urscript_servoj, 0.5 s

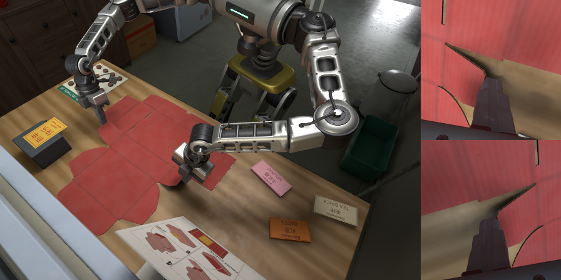R joints 81 34 -96 64 -82 65 -163, 575 -199 42, 10 24 -97, -19 96 22, 0. L joints 79 47 -96 95 80 -62 63, 497 187 40, 18 -18 -97, -20 96 -22, 0. Torso joints 381. Base. Camera 687 496 699, -41 -45 -79, -74 67 1
servoj([1.4058, 0.5975, -1.6713, 1.1137, -1.4321, 1.1352, -2.8508]) # right
rq_move(255) # right
servoj([1.3770, 0.8162, -1.6746, 1.6590, 1.3908, -1.0786, 1.0942]) # left
rq_move(255) # left
set_torso([0.381])
set_base([0.000, 0.000, 0.0000])

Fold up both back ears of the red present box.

servoj([1.4276, 0.5525, -1.6339, 1.2044, -1.3982, 1.1385, -2.7292]) # right
servoj([1.4059, 0.6966, -1.6343, 1.6308, 1.4287, -1.0675, 1.1760]) # left
set_torso([0.382])
set_base([0.000, 0.000, 0.0001])
